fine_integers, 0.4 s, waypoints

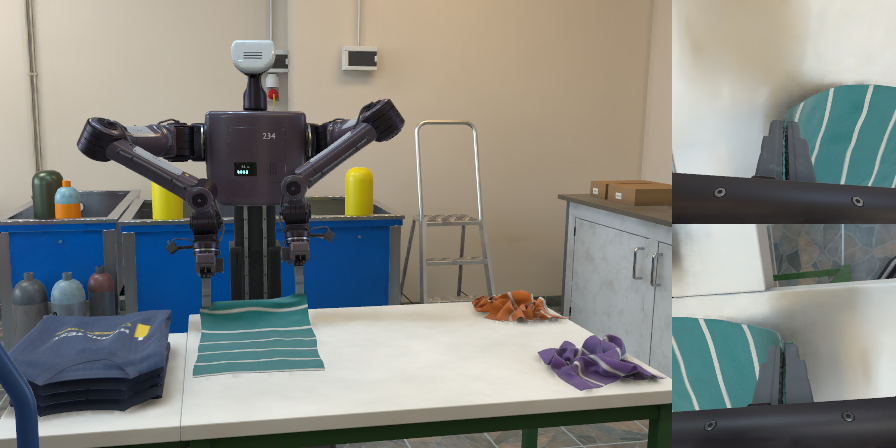R 393 -146 864, 31 0 -95, -95 0 -31, 3. L 370 94 883, 32 0 -95, 95 -1 32, 2. Base. Camera 2176 -100 1349, -97 16 -16, 16 99 0
39266,-14601,86374,-20454,20558,-3299,257,37018,9401,88306,20536,20422,3320,221,0,0,0

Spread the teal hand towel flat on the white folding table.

35837,-14554,84505,-21185,21288,-2001,0,32840,9394,84863,21338,21201,1947,65,-6,-3,-2
